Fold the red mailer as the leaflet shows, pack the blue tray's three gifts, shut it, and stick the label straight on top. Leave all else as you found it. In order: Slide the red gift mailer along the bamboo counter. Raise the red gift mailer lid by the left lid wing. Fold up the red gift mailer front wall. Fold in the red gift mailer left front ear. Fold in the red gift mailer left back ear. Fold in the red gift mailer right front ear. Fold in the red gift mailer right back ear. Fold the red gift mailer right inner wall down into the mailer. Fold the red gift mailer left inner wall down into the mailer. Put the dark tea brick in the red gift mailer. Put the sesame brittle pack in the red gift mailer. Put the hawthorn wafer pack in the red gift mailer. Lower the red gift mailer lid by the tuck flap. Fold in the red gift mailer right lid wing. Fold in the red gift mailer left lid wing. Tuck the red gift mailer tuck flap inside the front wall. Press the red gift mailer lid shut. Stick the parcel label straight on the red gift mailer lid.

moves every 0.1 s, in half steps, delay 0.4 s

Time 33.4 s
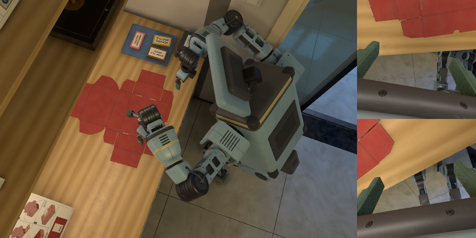C570 R526867431500600500560500580110e577824488 L484844354500600500560500580110e525802290

hold
R500496500 L500496500
R500486500e496508500 L501486498e497492498
R500472500e491506499 L501474498e496482495
R500462500e495494497 L500462500e498470496
R501454498502500501500e496486495 L500452500502500501500e500462500
R501448498e495480492 L500448500e503458502
R500452500e498476492 L502454501e503458502
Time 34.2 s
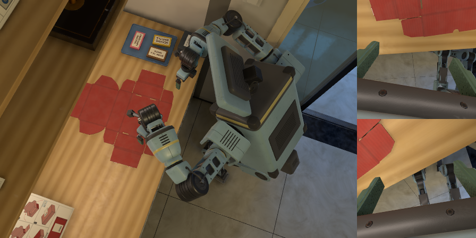C570 R526865431500600500560500580110e577825488 L484841353500600500560500580110e525801289

R499460502e500474496 L500460500e502462501
R500464500e500474496 L500462500e500464500
R500462500e500474496 L500462500e500462500
R500460500e501472494 L500460500e502460501
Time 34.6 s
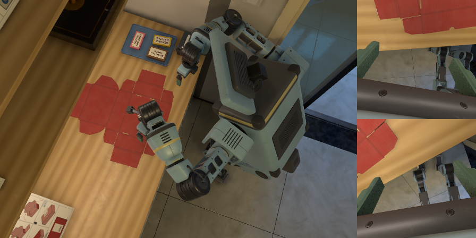C570 R526854430499600501560500580110e576822486 L484830353499600500560500580110e525793289

R500458500e501470494 L500458500e502458501
R500460500e501470494 L501458498e503458499
R500458500e503468492 L500458500e503456499
R501458498e503468492 L500458500e503454499
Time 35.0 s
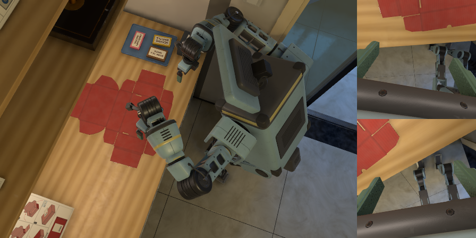C570 R526845431499600501560500580110e576816485 L484822353500600500560500580110e525784289

R500456500e504468490 L500456500e504452500
R500462500e505472492 L500460500e503454499
R500468500e505476492 L499468502e500456500
R499478502e505482492 L497478501e500458500
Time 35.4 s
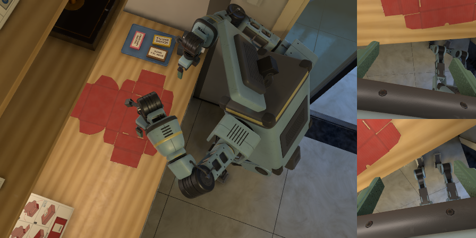C570 R526836431499600501560500580110e576809484 L484812353500600500560500580110e526775290

R499492502498500499500e501500494 L497490501498500499500e497476501
R497502501e498510496 L499500502
Re497508498
hold
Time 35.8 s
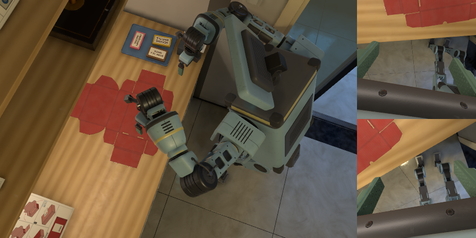C570 R526827431499600501560500580110e577802481 L484804353500600500560500580110e527764290

hold
R503498499
hold
L498500499
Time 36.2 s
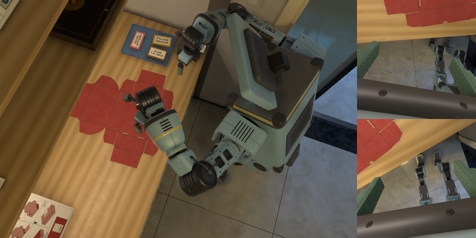C570 R526828431500600500560500580110e577803481 L484804354500600499560500580110e526762290

L498500499504500500500
L498500496507500500500
L496502495509502501500e507508485
L495502497512502500500
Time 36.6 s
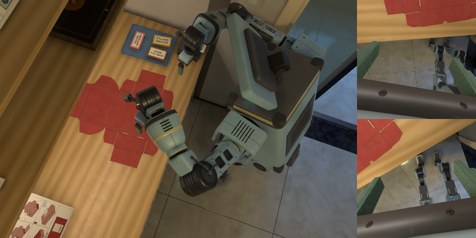C570 R526828431500600500560500580110e577803481 L484804354500600500560500580110e526762290

L497502498515502502500e507516478
L495504497518504502500e510520473
L495504497521504501500e508524472
L494504499522504502500e506530471
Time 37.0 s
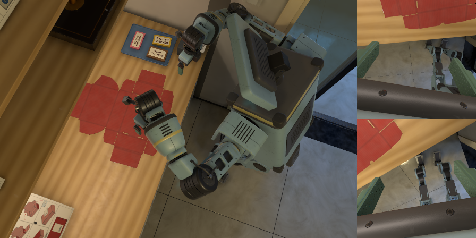C570 R526828431500600500560500580110e577803481 L483804353500600505561496580110e526763288

L492504502524506503500e506534471
L491506506527508505500e505540470
L491504511530508505500e505544470
L493502515530508505500e500546474
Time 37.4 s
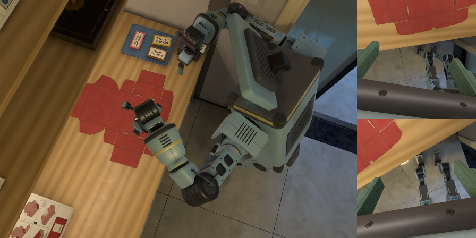C570 R526828431500600500560500580110e577803481 L482805352499598520563485577110e528768282

L492504521532510506500e496552476
L492500528535512508500e494554480
L495498535535514508500e491558485
L498494541536516510500e485562491
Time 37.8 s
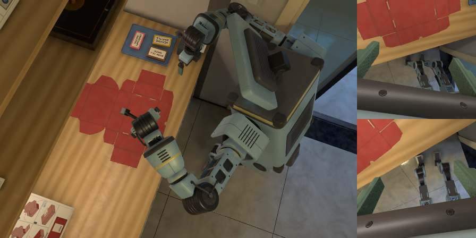C570 R526828431500600500560500580110e577803481 L480806354498591540567472568110e529776276

L501490548536516510500
L504484554537516509500
L509486562537514502500e469560512
L517486572536512492500e456564522
